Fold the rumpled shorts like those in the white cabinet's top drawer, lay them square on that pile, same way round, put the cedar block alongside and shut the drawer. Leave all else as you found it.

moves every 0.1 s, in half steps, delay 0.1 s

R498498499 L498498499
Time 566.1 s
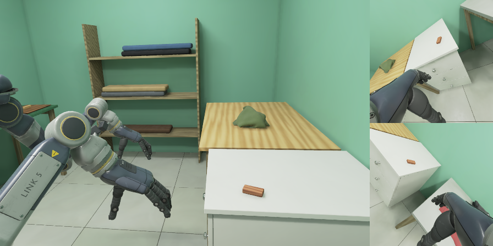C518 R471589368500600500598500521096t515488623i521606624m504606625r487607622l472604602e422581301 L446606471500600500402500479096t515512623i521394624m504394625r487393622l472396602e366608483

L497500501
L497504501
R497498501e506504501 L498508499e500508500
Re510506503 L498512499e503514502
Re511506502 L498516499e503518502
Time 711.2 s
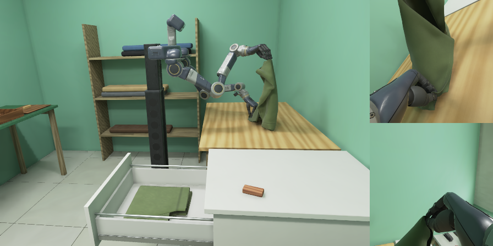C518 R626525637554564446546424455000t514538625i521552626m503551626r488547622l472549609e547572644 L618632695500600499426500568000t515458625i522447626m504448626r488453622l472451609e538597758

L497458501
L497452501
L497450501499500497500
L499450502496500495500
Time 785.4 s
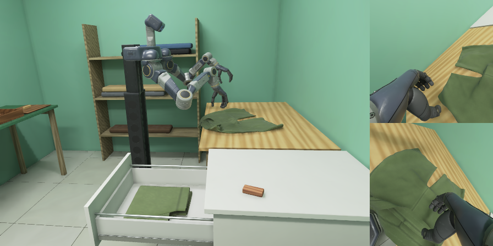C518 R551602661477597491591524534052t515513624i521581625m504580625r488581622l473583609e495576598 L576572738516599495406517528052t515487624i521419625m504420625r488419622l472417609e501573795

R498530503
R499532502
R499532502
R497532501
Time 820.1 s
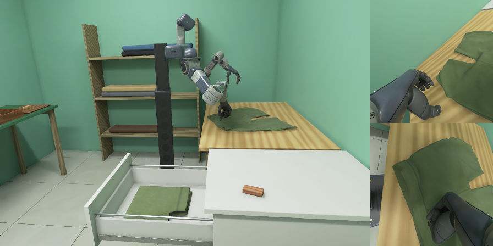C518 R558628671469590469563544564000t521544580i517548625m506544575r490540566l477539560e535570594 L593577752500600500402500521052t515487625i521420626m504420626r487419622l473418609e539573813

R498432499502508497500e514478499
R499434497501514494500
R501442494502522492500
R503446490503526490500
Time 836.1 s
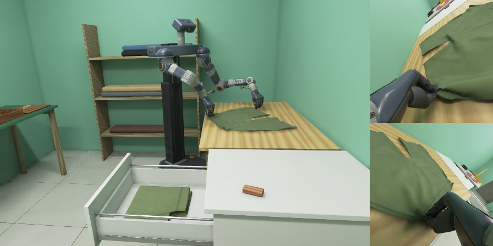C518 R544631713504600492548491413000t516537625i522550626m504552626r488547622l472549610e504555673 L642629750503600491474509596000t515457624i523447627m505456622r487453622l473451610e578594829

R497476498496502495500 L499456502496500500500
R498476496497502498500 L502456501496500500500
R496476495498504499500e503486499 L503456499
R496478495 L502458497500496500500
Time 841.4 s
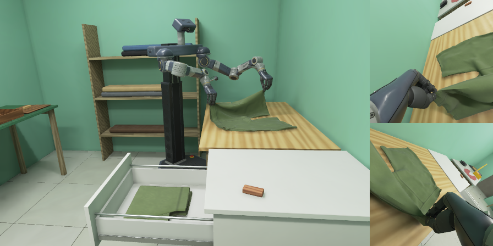C518 R546607697500600500543500410000t516537625i522550626m504552626r488547622l472549610e488539661 L648588721500600500457500590000t515456623i523447627m505456622r487453622l473451610e606567809

B528485500
B537480500
B544476500
B549474500
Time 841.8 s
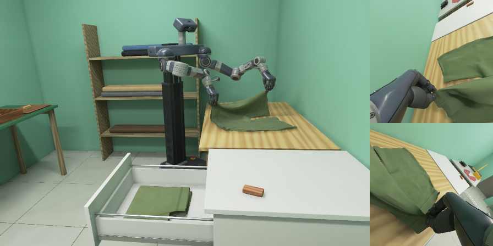C518 R550607682500600500543500410000t516537625i522550626m504552626r488547622l472549610e492539644 L652588706500600500457500590000t515456623i523447627m505456622r487453622l473451610e611567791

B550473500
B549474500
L497498505500500500500 B545475501
B540478501
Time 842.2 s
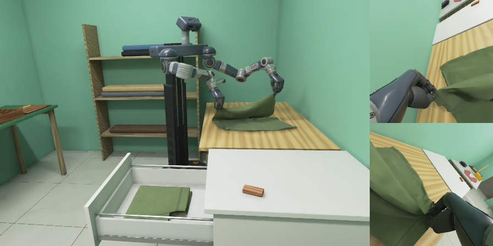C518 R557607658500600500543500410000t516537625i522550626m504552626r488547622l472549610e499539620 L658588682500600500457500590000t515456623i523447627m505456622r487453622l473451610e617567768

R496496502500500500500 L496496502 B532483500
B523488499
B512493500
hold
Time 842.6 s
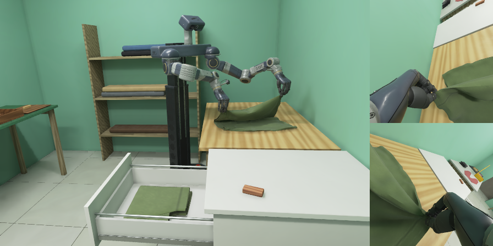C518 R560607644500600500543500410000t516537625i522550626m504552626r488547622l472549610e502539608 L662588667500600500457500590000t515456623i523447627m505456622r487453622l473451610e620567756

hold
hold
hold
hold
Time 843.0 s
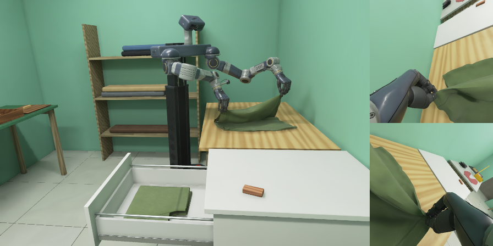C518 R560606645500600500543500410000t516537625i522550626m504552626r488547622l472549610e502539609 L662587669500600500457500590000t515456623i523447627m505456622r487453622l473451610e620567756

R499502497
hold
L495496504
hold
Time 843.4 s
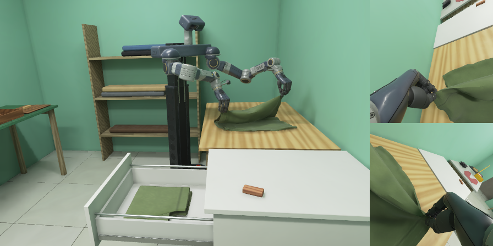C518 R560607644500600500543500410000t516537625i522550626m504552626r488547622l472549610e502539609 L662588668500600500457500590000t515456623i523447627m505456622r487453622l473451610e620567756

hold
hold
hold
hold
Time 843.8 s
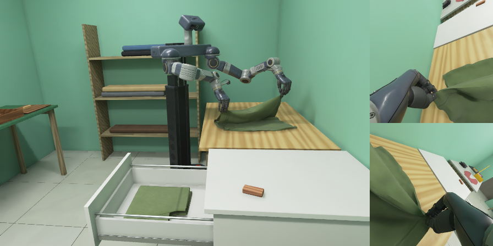C518 R561607644500600500543500410000t516537625i522550626m504552626r488547622l472549610e502539609 L662588668500600500457500590000t515456623i523447627m505456622r487453622l473451610e620567756

hold
R498500499 L498500496
R498502496502502501500 L499504490500498500500
R498506492506504501500 L500506484
R499508490508504502500 L501510478500496500500
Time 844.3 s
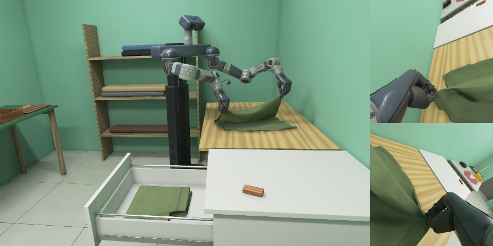C518 R561607644499600501542501409000t516537625i522550626m504552626r488547622l472549610e501539608 L662589667500600500457500590000t515456623i523447627m505456622r487453622l473451610e620567754

R498508487508504502500 L503514474500494500500
R496510486508504502500 L504516470502494501500
R496512486510504503500 L504518470502494501500
R498512487510506503500 L503518467500494500500
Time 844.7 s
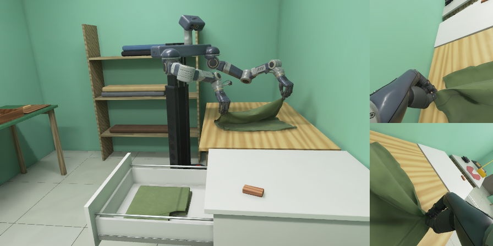C518 R561610641498600507539508408000t516537625i522550626m504552626r488547622l472549610e497541607 L663592661499600501453499588000t515456623i523447627m505456622r487453622l473451610e620566749

R498512487510506503500 L504522470501494498500
R498514487509506505500 L503522471501494498500
R498514487510506503500 L503522471500494500500
R498512487510504503500 L503524471500494500500
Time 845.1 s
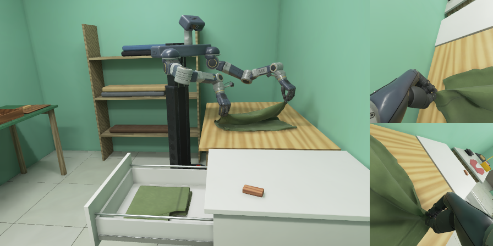C518 R561612639495599514535515408000t516537625i522550626m504552626r488547622l472549610e495543607 L665597655500600502450498586000t515456623i523447627m505456622r487453622l473451610e620566744

R498512487508506502500 L504524472500492500500
R499514490510506503500e494502499 L503524474502492501500
R499516490510506503500e492502498 L502526476502494501500
R499516490510504503500e491512499 L504526477500494500500
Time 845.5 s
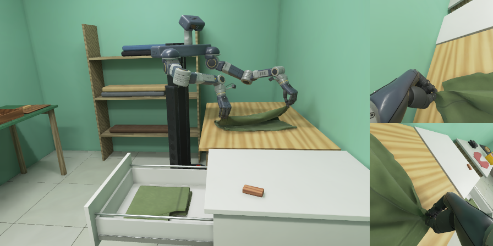C518 R561616636493597522530524408000t516537625i522550626m504552626r488547622l472549610e492544606 L666603648498600503445496583000t515456623i523447627m505456622r487453622l473451610e619566736

R496516491510504503500e491512499 L504528477500494500500
R496514491510504503500e491510499 L504528477500494500500
R498514492508502502500 L503528479500494500500
R500516493509502501500 L502528480501494498500
